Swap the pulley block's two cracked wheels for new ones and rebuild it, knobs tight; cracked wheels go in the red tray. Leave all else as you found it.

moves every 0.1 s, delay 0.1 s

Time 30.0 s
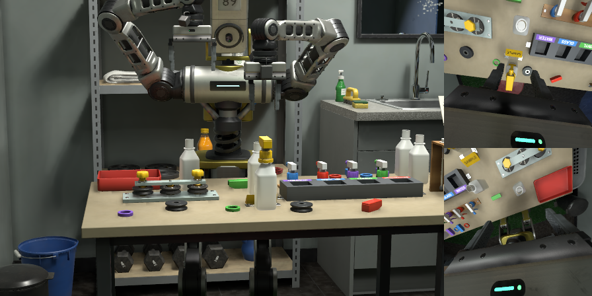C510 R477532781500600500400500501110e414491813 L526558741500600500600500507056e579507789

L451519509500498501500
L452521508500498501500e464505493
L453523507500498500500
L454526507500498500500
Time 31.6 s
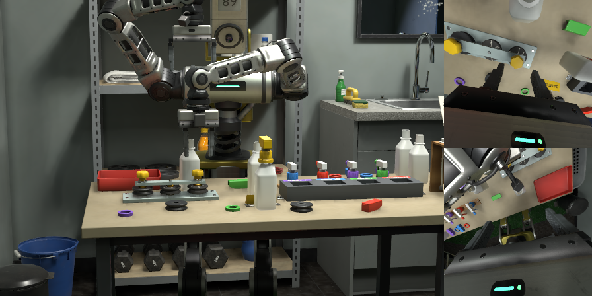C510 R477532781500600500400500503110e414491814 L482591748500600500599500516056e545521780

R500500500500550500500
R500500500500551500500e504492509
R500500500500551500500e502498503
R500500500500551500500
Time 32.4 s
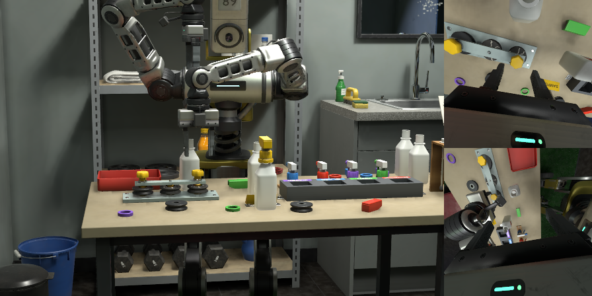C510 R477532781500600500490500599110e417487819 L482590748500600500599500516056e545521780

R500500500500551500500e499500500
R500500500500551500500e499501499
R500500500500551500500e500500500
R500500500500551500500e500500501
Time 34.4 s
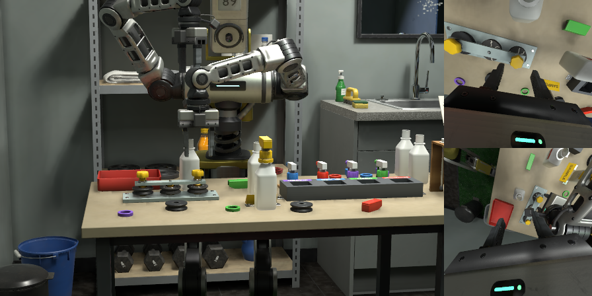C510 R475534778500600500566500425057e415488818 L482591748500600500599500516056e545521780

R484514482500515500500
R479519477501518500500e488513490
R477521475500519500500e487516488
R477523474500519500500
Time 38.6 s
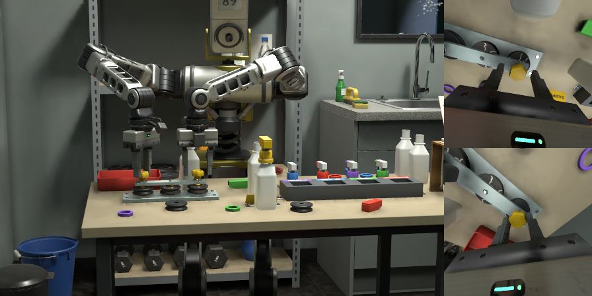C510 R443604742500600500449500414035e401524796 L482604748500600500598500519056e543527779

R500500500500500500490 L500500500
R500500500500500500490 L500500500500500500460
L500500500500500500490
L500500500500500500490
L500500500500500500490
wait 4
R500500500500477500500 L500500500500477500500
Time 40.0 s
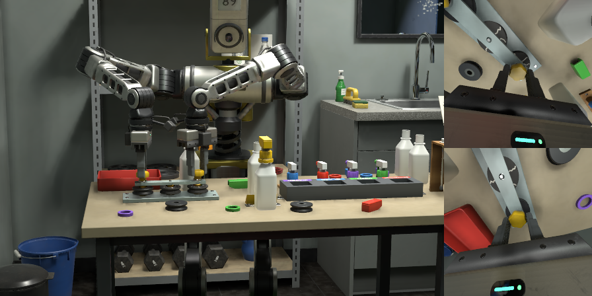C510 R443604742500600500511500401035e400526796 L481604748500600500567500574035e542525780

R500500501500444500500e499503500 L500501500500444500500e500501500
R500500501500444500500 L500501500500444500500
R500500501500444500500 L501501500500444500500e501501499
R500500502500444500500 L501501500500444500500
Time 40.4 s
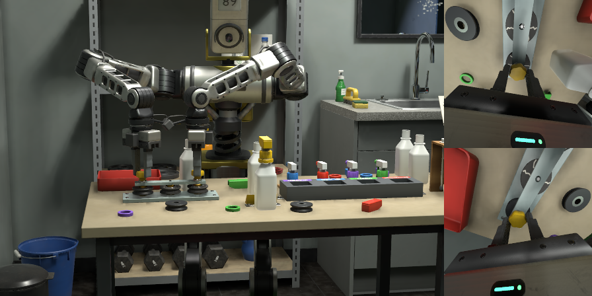C510 R443604742500600500581500442035e399529796 L481604748500600500490500599035e541524780

R500500502500444500500 L500501500500444500500e501502499
R500500502500444500500 L500501501500444500500
R499500502501444501500 L500501501500444500500e501502499
R499500502501444501500 L500501501500444500500
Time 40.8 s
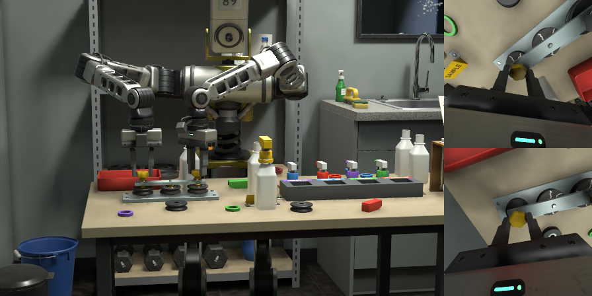C510 R443604742501600499598500521035e398531796 L481604748500600500419500559035e541524780

R499500502500444501500e499502500 L500501501500444500500e499500500
R499500502500444501500 L500501501500444500500e500502499
R499500502500444501500 L500501501500444500500
R498500502500444501500 L500501501500444500500e500502499
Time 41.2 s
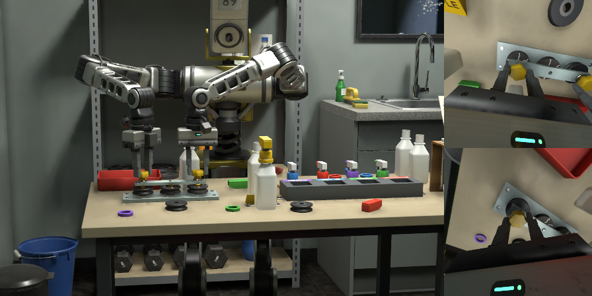C510 R443604742501600500550500587035e398532796 L482604747500600500402500480035e541524780

R498500501500444501500 L500501501501445500500
R498500501500444501500 L500501501501444500500e500502499
R498500501500444500500 L499501501500444500500
R498500501500444500500e499501501 L499501501500444500500
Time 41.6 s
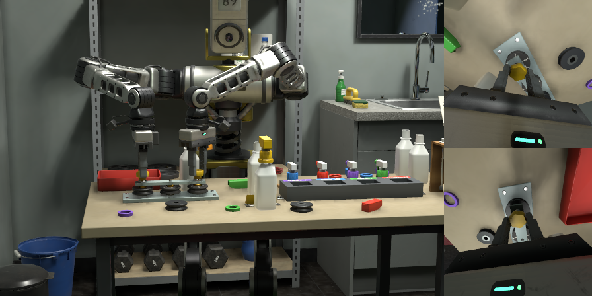C510 R443604742500600500469500595035e397534796 L482604748500600500449500414035e541524780

R498501500500448500514 L499501501500448500513
R498501500499467500500 L499501501500467500500
R499500500499488500500
hold
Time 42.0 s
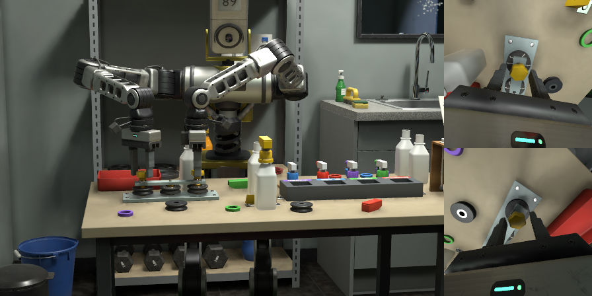C510 R442604743500600500421500561049e397535797 L481604748500600500507500400048e539522782

hold
L500500499
hold
hold
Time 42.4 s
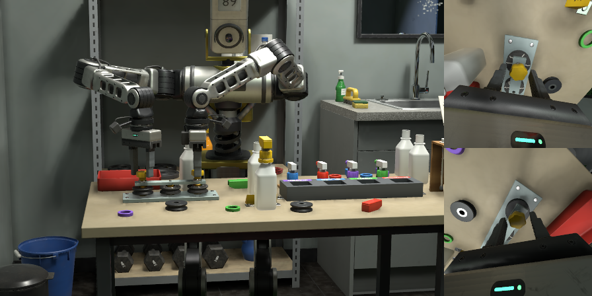C510 R443604742500600500420500561049e397535797 L481604748500600500507500400048e539521782

hold
R500500500500523500500 L500500500500523500500
R500500500500546500500 L500500500500546500500
R500500500500555500500e502495499 L500500500500555500500
R500500500500556500500 L500500500500556500500
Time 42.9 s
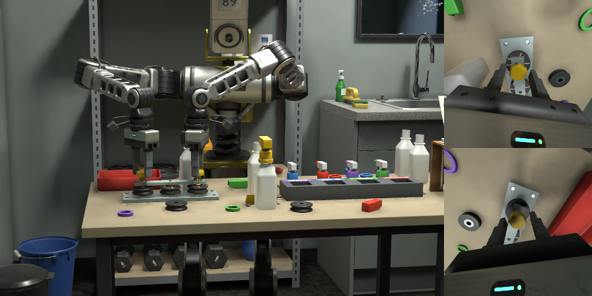C510 R443604742500600500445500583049e397535797 L481604748500600500474500404048e540523781

R500500500500556500500 L500500500500556500500
R500501500500556500500 L501500500500555500500
R500500500500556500500e501496500 L500500500500555500500
R500500500500556500500 L500500500500556500500
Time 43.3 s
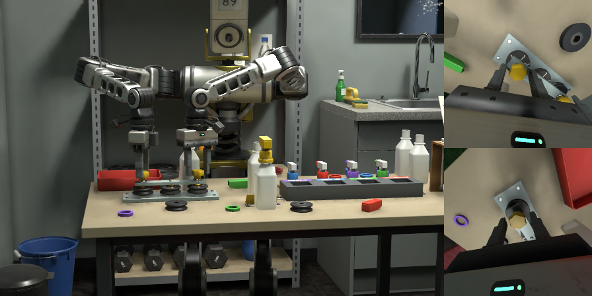C510 R443604742500600500524500597049e397534796 L482604748500600500411500454048e543527779

R500500500500556499500e502493500 L500500500500556500500
R500500500500556500500 L500500500500556500500
R500499500500556500500 L499500500500556500500
R500500500500556500500 L500501500500556500500
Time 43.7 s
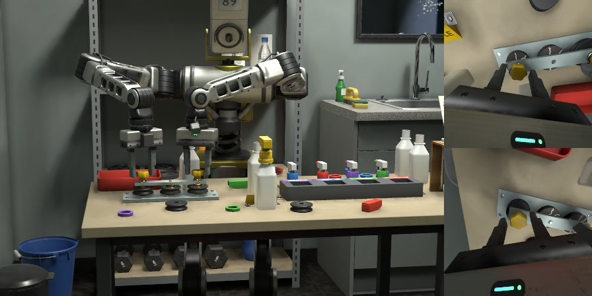C510 R443604742500600500588500547049e398531796 L482604748500600500406500535048e545531777

R500500500500556500500 L500500500500556500500
R500500500500556500500 L500500500500556500500
R500500500500556500500e502494500 L500500500500556501500
R500500500500556500500 L500500500500556500500
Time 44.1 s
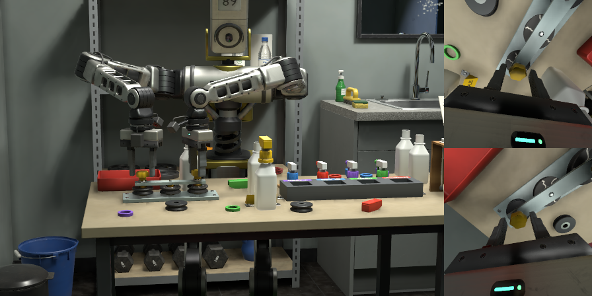C510 R443604742500600500594500466049e399530796 L482604748500600500464500593048e546534777

R500500500500555500500 L501500500500556500500
R500500500500555500500e503493500 L500500500500555500500
R500500500500556500500 L500501500500555500500
R500500500500556500500 L500500501500556500500e499502499
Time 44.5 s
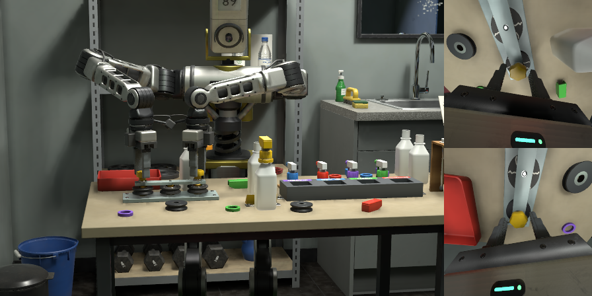C510 R443604742500600500538500408049e400527796 L482604748500600500544500590048e547537776

R500500500500556500500 L500500500500556500500
R500500500500552500500 L500500500500552500500
R500500500500533500500 L500500500500533500500
R500500500500512500500 L500500500500512500500
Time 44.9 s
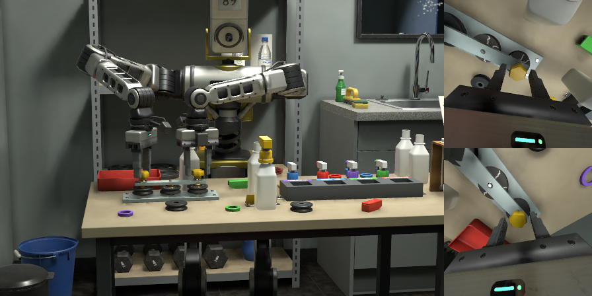C510 R443604742500600500459500409049e401525796 L482604748500600500596500529048e547538776

hold
R500500500500500500460 L500500500500500500460
R500500500500500500460 L500500500500500500460
R500500500500500500465 L500500500500500500460
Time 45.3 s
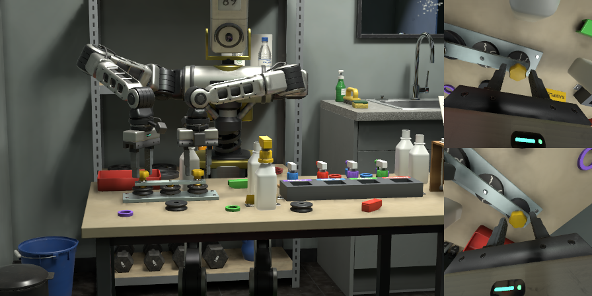C510 R443604742500600500449500414035e401525796 L482604748500600500598500519048e547538776

hold
hold
L500500500500499500460
R500500500500496500500 L500500500500496500500
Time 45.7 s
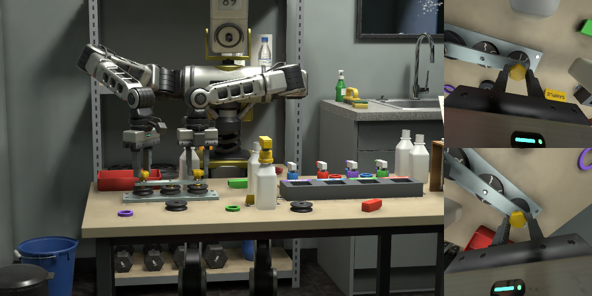C510 R443604742500600500449500414035e401525796 L482604748500600500598500519034e547538776

R500500500500476500500 L500500500500477500500
R500500500500456500500 L500500500500456500500
R500500500500446500500 L500500500500446500500
R500500501500444500500e499503500 L500500500500444500500
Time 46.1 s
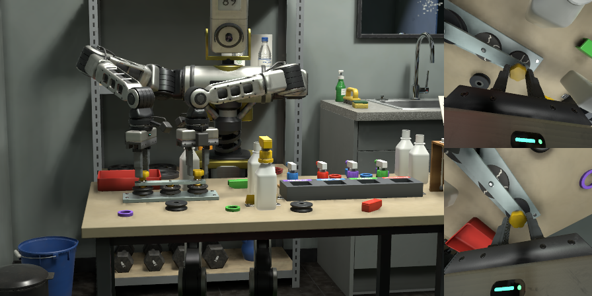C510 R443604742500600500481500402035e400526796 L481604748500600500586500550034e547538776

R500500501500444500500 L500500500500444500500e497494501
R500500501500444500500 L500500500500444500500
R500500501500444500500 L500500500500444500500
R500500501500444500500 L501500500500444500500
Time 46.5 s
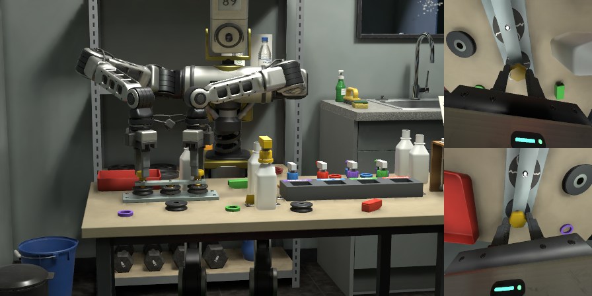C510 R443604742500600500560500420035e399528796 L481604748500600500521500598034e547535776

R500500502500444501500 L501500500500444500500
R500500502500444501500 L501500500500444500500e497492502
R500500502500444500500e499503500 L500500501500444500500
R499500502501444500500 L500500501500444500500
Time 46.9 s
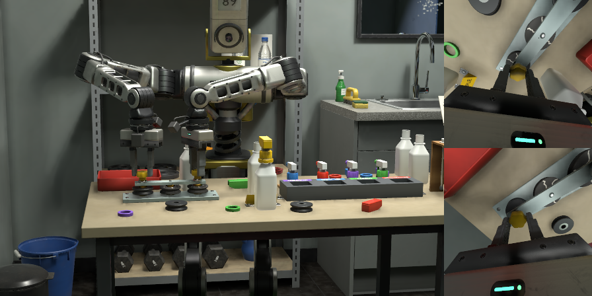C510 R443604742500600499600500490035e398531796 L481604748500600500442500581034e546533777

R499500502501444501500 L500501501500444500500
R499500502500444501500 L500501501500444500500
R499501502500444501500e499503500 L500501501500444500500
R499501502500444501500 L500501501500444500500
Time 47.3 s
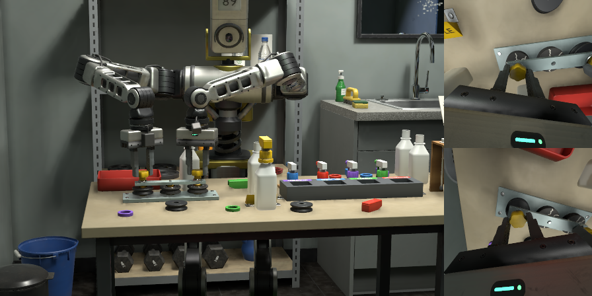C510 R443604742501600500574500567035e398533796 L482604747500600500401500511034e544530778

R498501502500444501500 L500501501500444500500
R498501501500444501500 L500501501500445500500
R498501501500444501500e500501500 L500501501500445500500e494489505
R498501501500444501500 L499501501500444500500
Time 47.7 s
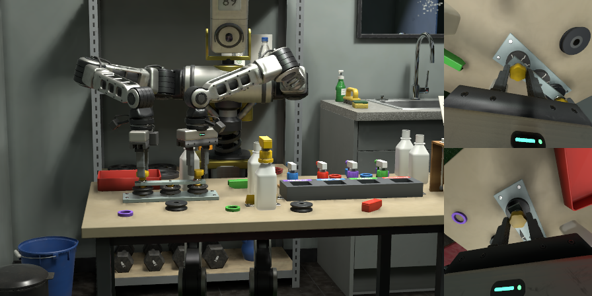C510 R443604742501600500500500600035e397534796 L482604748500600500425500434034e543527779

R498501501500444501500 L499501501500444500500
R498501500500448501513 L499501501500448500514
R498501500500468501500 L499501501500467500500
R499501500500488500500 L499501500500488500500
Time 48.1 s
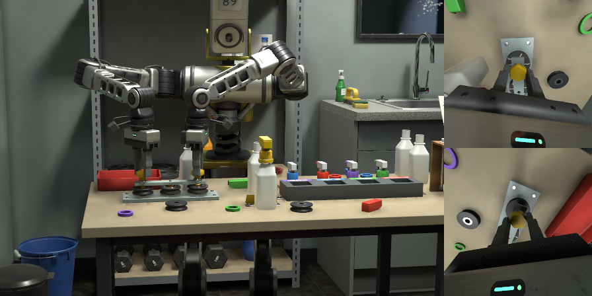C510 R443604742500600500427500568035e397535796 L482604748500600500496500400036e540522781

hold
hold
hold
R500500500500524500500e501495500 L500500500500523500500
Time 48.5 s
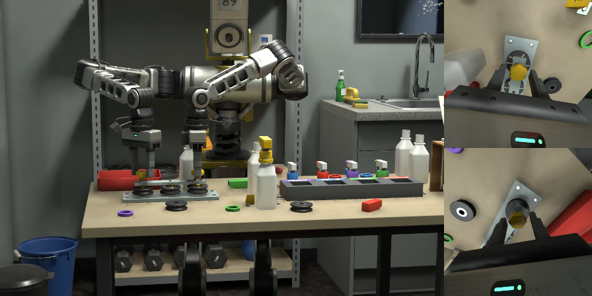C510 R443604742500600500420500560048e397536796 L481604748500600500507500400048e539522781

R500500500500547500500 L500500500500546500500
R500499500500555500500 L500500500500555500500
R500500500500555500500 L500500500500556500500
R499500500500556500500e501496500 L500500500500556500500
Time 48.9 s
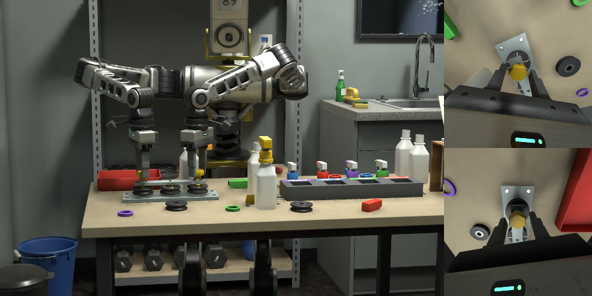C510 R443604743500600500473500596048e397534796 L481604748500600500446500416048e541525780

R500500500500556500500 L500500500500556500500
R500500500500556500500 L500500500500556500500
R500500500500556500500e502494500 L500500500500556501500
R500500500500556500500 L500500500500556500500
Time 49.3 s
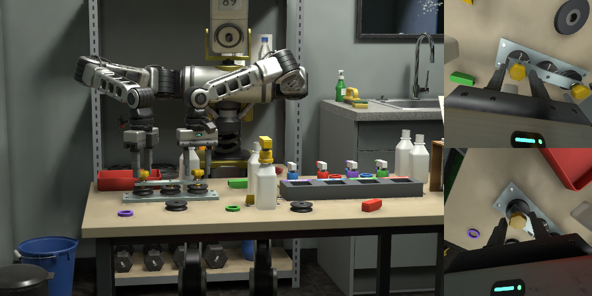C510 R443604743500600500553500585048e397533797 L481604748500600500401500484048e543529778

R500500500500556500500 L500500500500556500500
R500501500500556500500 L500500500500556500500
R500500500500556500500 L500500500500556500500
R501500500500556500500e503494499 L500500500500556500500
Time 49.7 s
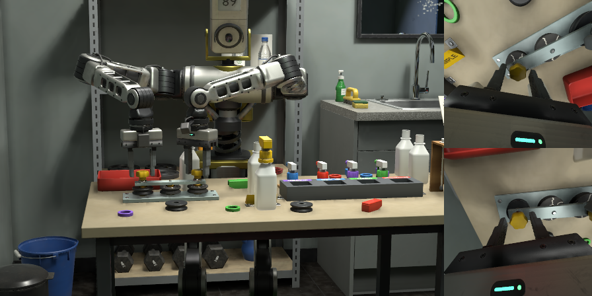C510 R443604742500600500599500517048e398531797 L482604748500600500422500563048e545532777

R500500500500556500500 L500500500500555500500
R500500500500555500500 L500500500500555500500
R500500500500556500500 L500501500500556500500
R500500500500556500500e503493499 L500500500500556500500e502503500
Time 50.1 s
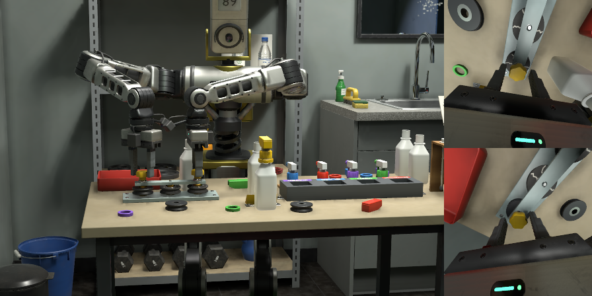C510 R443604743500600500579500439048e399529796 L481604748500600500494500600048e546535776

R500500500500556500500 L500500500501556500500
R500499500500556500500 L500500500501556500500
R500500500500556500500 L500501500500556500500
R500500500500556500500 L500500500500556501500
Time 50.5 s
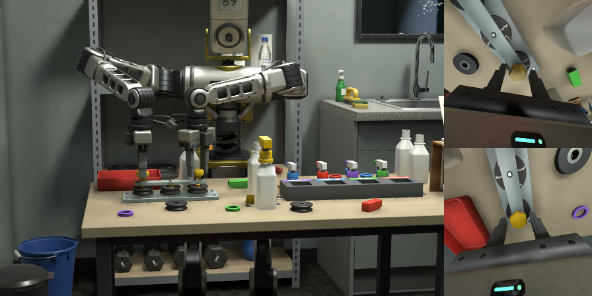C510 R443604742500600500507500400048e400527796 L482604748500600500570499572048e547537776

R500500500500552499500e503493500 L500500500500552500500
R500500500500532499500 L500500500500532500500
R500500500500512500500 L500500500500512500500
hold
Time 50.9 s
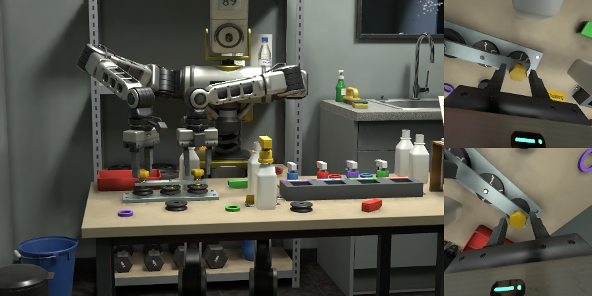C510 R443604743500600500450500414048e401525796 L481604748500600500598500520048e547539776

R500500500500499500460 L500500500500500500460
R500500500500499500460 L500500500500499500460
R500500500500500500460 L500500500500500500465
R500500500500500500490 L500500500500500500500
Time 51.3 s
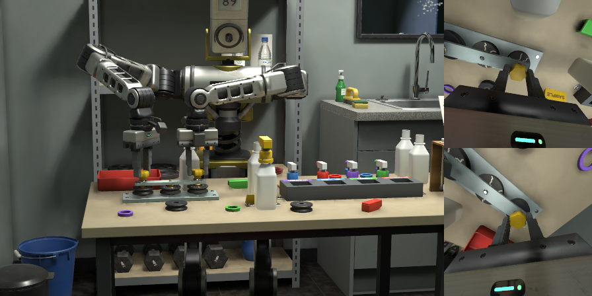C510 R443604742500600500449500414035e401525796 L482604748500600500598500519035e547539776

R500500500500496500490 L500500500500496500500
R500500500500477500490 L500500500500477500500
R500500501500456500500 L500500500500456500500
R500500501500446500500 L500500500500446500500e498493501
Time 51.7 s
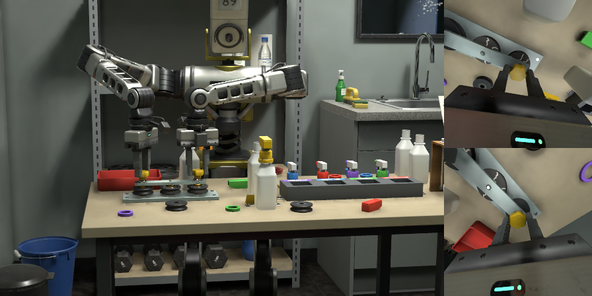C510 R443604742500600500471500404035e401525796 L482604748500600500591500541035e547539776

R500500501500444500500 L500500500500444500500
R500500501500444500500 L500500500500444500500
R500500501500444500500e499503500 L500500500500444500500
R500500501500444501500 L500500500500444500500
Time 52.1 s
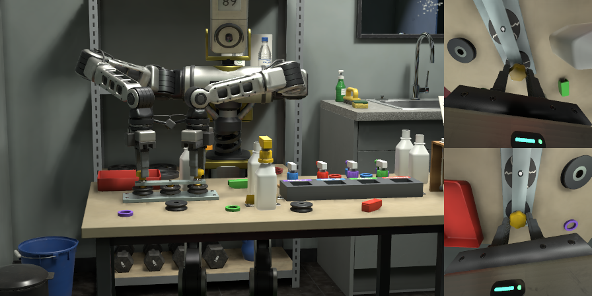C510 R443604742500600500551500414035e399528796 L482604748500600500531500595035e547536776

R500500501500444501500 L500500500500444500500
R500500501500444500500 L500500500500444500500
R500500502501444500500 L500500500500444500500
R500501502501444500500e499502500 L500500500500444500500e496491502
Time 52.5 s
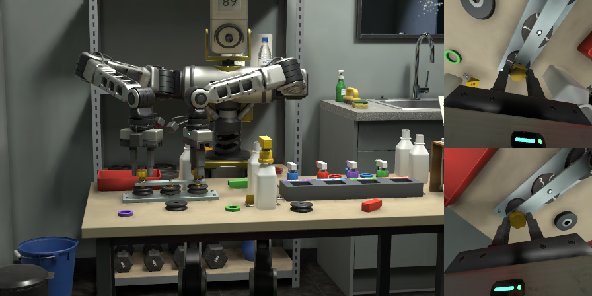C510 R443604742500600500598500480035e399530796 L482604748500600500450500587035e546534776

R499501502500444500500 L500500500500444500500
R499501502500444501500 L500500500500444500500
R499501502501444501500 L500500500500444500500
R499501502501444501500 L500500500500444500500
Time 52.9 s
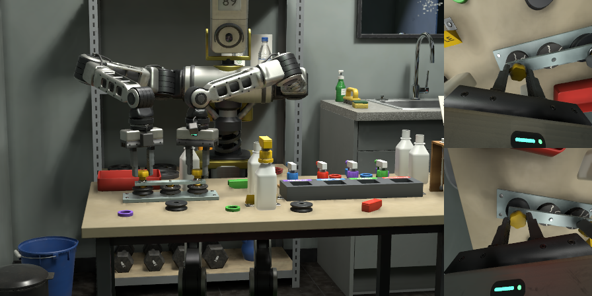C510 R443604742501600499581500559035e398532796 L482604748500600500402500522035e545531777

R499501501500444501500e499501501 L500500500500444500500
R499501501500444501500 L500500501500444500500
R499501501500444501500 L500500501500444500500
R499501501500444500500 L500500501501444500500e493490504
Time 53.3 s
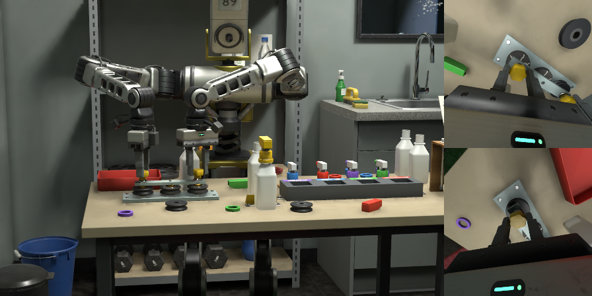C510 R443604742500600500510500599034e398533796 L482604748500600500419500442035e544528778

R498501501500444500500 L500500500501444500500
R499501501500444500500 L500500500500444500500
R499501501500448500514e499501501 L500501500500448500513
R499501500500467500500 L500501500500467500500
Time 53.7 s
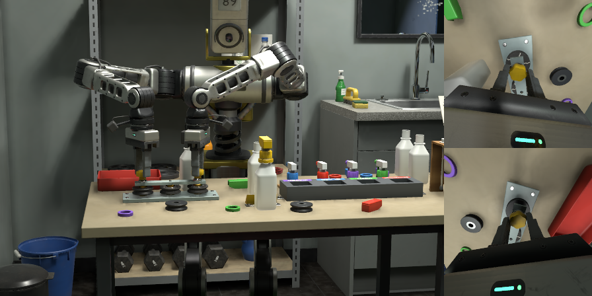C510 R443604742500600500434500575035e397535796 L482604748500600500488500401037e541524780

L500500500
R500500500
hold
hold
hold
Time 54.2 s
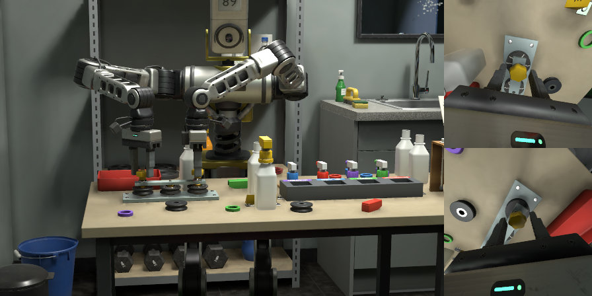C510 R443604743500600500421500561048e397535797 L482604748500600500507500400048e540522781

R500500500500523500500 L500500500500523500500
R500500500500546500500 L500500500500546500500
R500500500500555500500 L500500500500555500500
R500500500500556500500e501495500 L500500500500556500500
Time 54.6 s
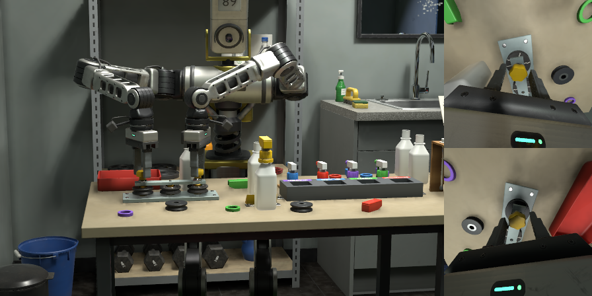C510 R443604743500600500454500589048e397535797 L482604748500600500464500407048e541524780

R500500500500556500500 L500500500500556500500
R500499499500556500500 L500500500500556500500
R500500500500556500500 L500500500500556500500
R500500500500556500500e502496499 L500500500500556500500
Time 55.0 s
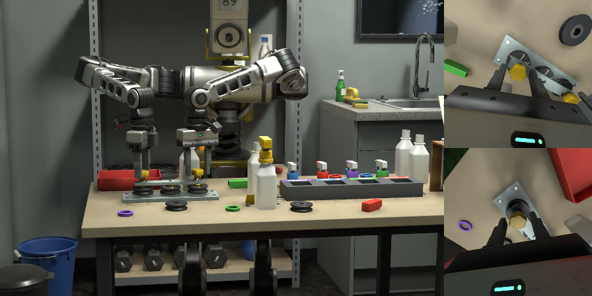C510 R443604742500600500535500594048e397534796 L482604748500600500407500464048e544528778

R500500500500556500500 L500500500500555500500
R500500500500556500500 L500500500500555500500
R500500500500555500500e502494500 L500500500500556500500
R500500500500555500500 L500500500500556500500
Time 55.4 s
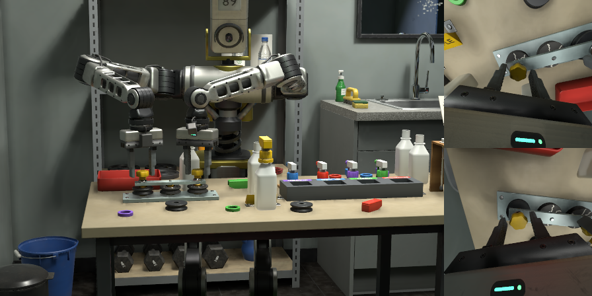C510 R443604743500600500593500537048e398532796 L482604748500600500411500545048e545532777

R501500500500556500500 L500500500500556500500
R500500500500556500500 L500500500500556501500
R500500500500556500500e502494500 L500500500500556501500
R500500500500556500500 L500501500500556500500
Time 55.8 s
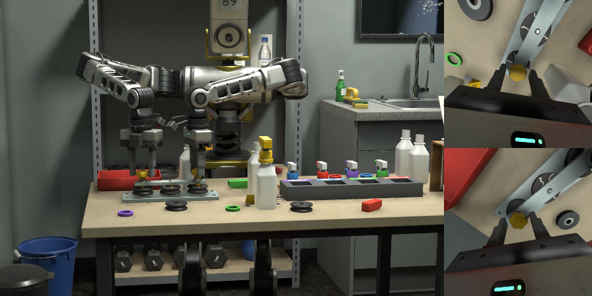C510 R443604742500600500590500456048e398530796 L482604748500600500473500596048e546535776

R500500500500556500500 L500500500500556500500
R500500500500556500500 L500500500500556500500e501501500
R500500500500556500500 L500500500500556500500
R500500500500556500500e504492499 L499500500500556500500
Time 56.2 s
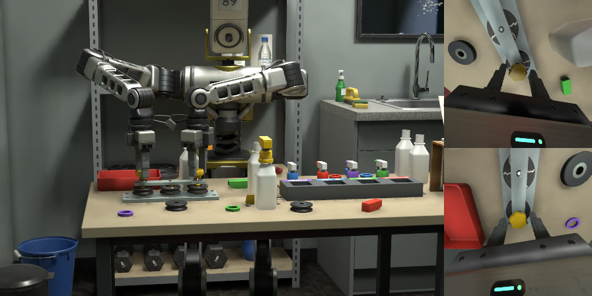C510 R443604742500600500528500404048e399528796 L482604748500600500554500584048e547537776

R500500500500556500500 L500500500500556500500
R500499500500552500500 L500500500500552500500
R500500500500532500500 L500500500500532500500
R500500500500512500500 L500501500500512500500
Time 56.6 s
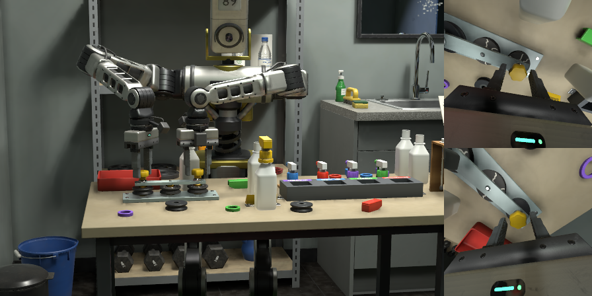C510 R443604742500600500453500412048e401525796 L481604748500600500597500523048e547538776

hold
R500500500500500500460 L500500500500500500460
R500500500500499500460 L500499500500499500460
R500500500500499500460 L500500500500499500460
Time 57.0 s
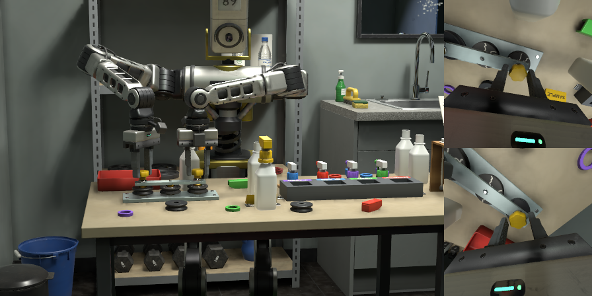C510 R443604742500600500449500414035e401525796 L482604748500600500598500519034e547539776

R500500500500500500490
R500500500500496500490 L500500500500496500500
R500500500500477500490 L500500500500477500500
R500500500500456500500 L500500500500456500500
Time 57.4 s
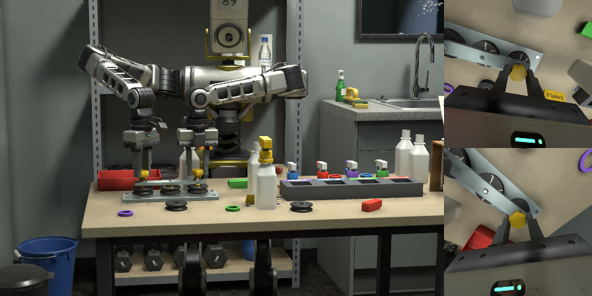C510 R443604742500600500455500411035e401525796 L482604748500600500597500525034e547539776

R500500500500446500500 L500500500500446500500
R500500501500444500500e498505500 L500500500500444500500
R500500501500444500500 L500500500500444500500
R500500501500444500500 L500500500500444500500
